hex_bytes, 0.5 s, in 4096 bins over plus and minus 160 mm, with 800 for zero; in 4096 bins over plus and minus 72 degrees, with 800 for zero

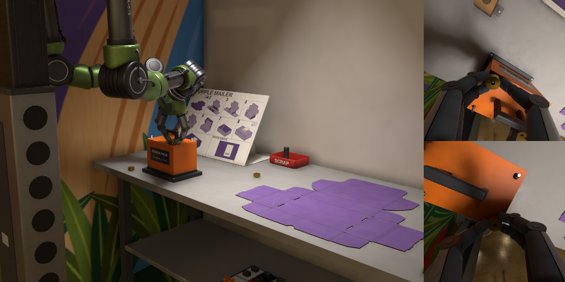R -128 339 1515, 1 100 0, 95 -1 -30, 14, tips 0 -17 144, 12 14 145, -12 16 146. L -155 340 1660, -1 100 1, 94 1 -34, 14, tips 0 16 144, 12 -16 146, -12 -14 145. Base. Camera 1285, 0 22 98, 100 -1 0

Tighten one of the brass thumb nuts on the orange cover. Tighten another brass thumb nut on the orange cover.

80D8017F68087FDD0EFFF8007A582380083181180084881A7EA8028047FB801D10FF480085782C8007AD81E8007C681C800800800
